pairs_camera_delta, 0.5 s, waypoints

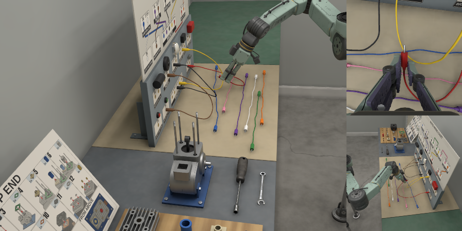R 227 -166 1673, -45 74 50, 10 -52 85, 11. Base. Camera 812, -8 -85 -52

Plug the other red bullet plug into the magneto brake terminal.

position x=-98 y=+14 z=+39 rotation rx=+1.1 ry=+4.1 rz=+4.7 grip=-11 | base forward=+0 left=+0 turn_left=+0.0
